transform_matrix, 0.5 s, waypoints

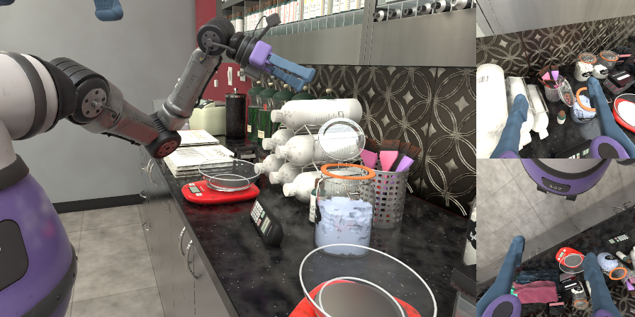R 306 36 406, 0 0 -100, 0 100 0, 100. L 384 570 316, 86 28 -43, 41 -88 24, 100. Camera 596 -212 354, -41 88 -26, 91 42 1
right matrix: -1.000 -0.001 -0.001 0.306 -0.001 1.000 0.000 0.036 0.001 0.000 -1.000 0.406; gripper: 0.100
left matrix: 0.316 0.409 0.856 0.384 0.382 -0.881 0.280 0.570 0.869 0.238 -0.435 0.316; gripper: 0.100

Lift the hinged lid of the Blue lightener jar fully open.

right matrix: -1.000 -0.001 0.000 0.306 -0.001 1.000 0.001 0.036 0.000 0.001 -1.000 0.406
left matrix: 0.320 0.410 0.854 0.370 0.381 -0.881 0.280 0.565 0.867 0.235 -0.438 0.333
